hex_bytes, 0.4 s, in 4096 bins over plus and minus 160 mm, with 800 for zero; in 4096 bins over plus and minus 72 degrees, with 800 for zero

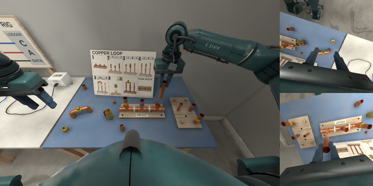R 114 292 340, -1 100 -2, -100 -2 -5, 21. L -339 265 196, 0 100 1, -100 0 -7, 52. Base. Head -4 46. Camera 502, 0 72 69, 100 0 0

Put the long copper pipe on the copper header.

81C83D8C2800800800FFE800800800800800800868800800800800800
